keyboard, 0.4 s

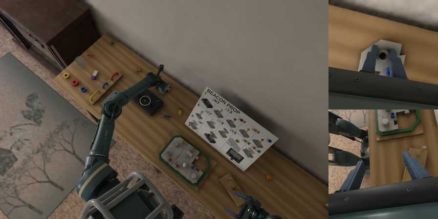R 297 1159 29, -58 71 41, 57 -1 82, 76. L -17 1292 725, 30 88 36, 78 -1 -63, 24. Base. Camera 1324, -1 92 39, 100 1 0

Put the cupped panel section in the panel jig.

L> r6 x24
